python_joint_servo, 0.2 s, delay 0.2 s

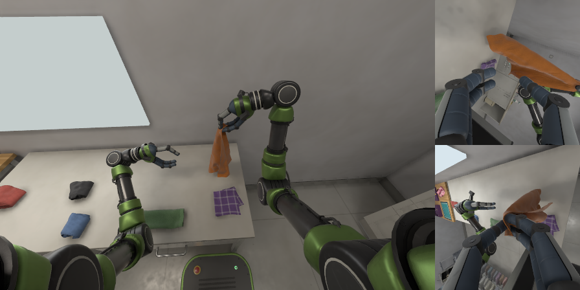R joints 1 38 118 80 -105 145, 546 -47 1211, 14 53 -84, 8 -85 -52, 0, tips 0 -7 146, 12 5 147, -12 4 147. L joints 23 16 92 106 -98 122, 547 181 1018, 4 -90 -44, 24 -42 88, 40, tips 0 29 146, 12 -28 147, -12 -28 147. Torso joints 597. Base. Head -3 49. Camera 113 -3 1600, 66 -3 -75, -5 -100 0
right.servo_j([0.012, 0.660, 2.057, 1.398, -1.830, 2.522])
right.gripper.move(0.000)
right.move_thumb(0.000, -0.007, 0.146)
right.move_index(0.012, 0.005, 0.147)
right.move_middle(-0.012, 0.004, 0.147)
left.servo_j([0.408, 0.280, 1.597, 1.855, -1.705, 2.122])
left.gripper.move(0.040)
left.move_thumb(0.000, 0.029, 0.146)
left.move_index(0.012, -0.028, 0.147)
left.move_middle(-0.012, -0.028, 0.147)
torso.move(0.597)
base.move(0.000, 0.000, 0.000)
head.move(-0.049, 0.849)

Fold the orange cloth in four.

right.servo_j([0.012, 0.683, 2.052, 1.403, -1.833, 2.541])
right.move_thumb(0.000, 0.009, 0.139)
right.move_index(0.012, -0.006, 0.142)
right.move_middle(-0.012, -0.009, 0.142)
left.servo_j([0.404, 0.187, 1.625, 1.891, -1.594, 2.292])
left.move_index(0.012, -0.028, 0.146)
left.move_middle(-0.012, -0.028, 0.146)
head.move(-0.051, 0.851)
